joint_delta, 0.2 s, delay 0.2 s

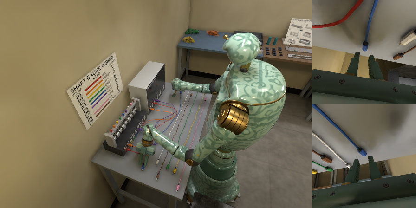R joints 21 16 -18 89 32 -137 146, 446 -375 43, 3 -64 -77, 100 5 1, 23. L joints 22 14 -14 87 30 -139 147, 442 386 45, -3 65 -76, -100 -3 1, 23. Torso joints 424. Base. Camera 121 799 1014, 32 -65 -68, -92 -40 -5

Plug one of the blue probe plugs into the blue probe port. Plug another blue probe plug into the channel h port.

R468588424559511609418500 L523448543429434516517500 B500500500
